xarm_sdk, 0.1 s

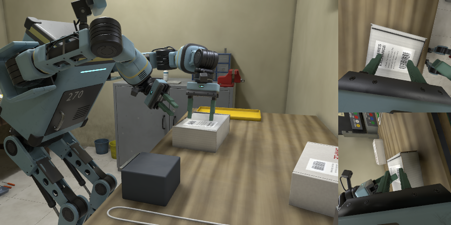R 542 -38 123, 80 -39 -45, -49 0 -87, 24. L 644 -21 101, -1 -25 -97, -100 1 0, 70. Base. Camera 888 -963 353, -35 91 -24, 93 36 0
right.set_servo_cartesian([542.1, -38.1, 123.2, -117.6, -11.0, -110.3])
right.set_gripper_position(188)
left.set_servo_cartesian([644.0, -21.4, 101.1, 179.8, -14.3, -90.8])
left.set_gripper_position(541)
base.move(0.0, 0.0, 0.0)

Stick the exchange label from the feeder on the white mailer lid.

right.set_servo_cartesian([542.2, -38.3, 123.1, -117.6, -11.0, -110.3])
left.set_servo_cartesian([644.0, -21.4, 88.1, 179.7, -14.3, -90.8])
base.move(0.0, 0.1, 0.0)
